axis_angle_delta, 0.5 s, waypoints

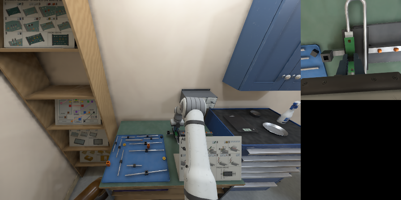R 679 -102 892, 0 1 -100, 0 -100 -1, 13. Base. Camera 14 148 1619, 86 -2 -51, -2 -100 0

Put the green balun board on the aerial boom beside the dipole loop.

position: 0.0 0.0 -1.8; rotation: -0.09 -0.99 -0.07 0.1; gripper: 0.0
base: 0.0 0.0 0.0
